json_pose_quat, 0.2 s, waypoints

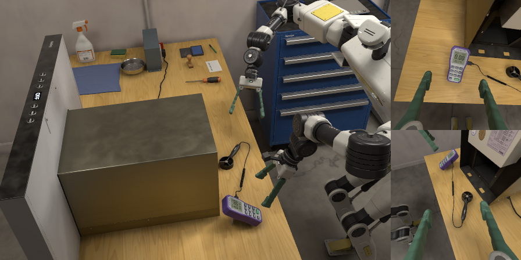R 555 -236 191, 27 66 -70, 95 -28 10, 124. L 597 205 179, 49 -6 -87, -9 -100 1, 123. Camera 916 1229 1338, -7 -77 -63, -99 14 -6
{"right": {"position": [0.555, -0.236, 0.191], "rotation": [0.194, -0.726, -0.568, -0.337], "gripper": 0.124}, "left": {"position": [0.597, 0.205, 0.179], "rotation": [0.018, 0.966, -0.042, 0.255], "gripper": 0.123}}

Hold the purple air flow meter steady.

{"right": {"position": [0.564, -0.240, 0.150], "rotation": [0.202, -0.753, -0.504, -0.372], "gripper": 0.084}, "left": {"position": [0.593, 0.206, 0.147], "rotation": [0.024, 0.945, -0.046, 0.324], "gripper": 0.096}}
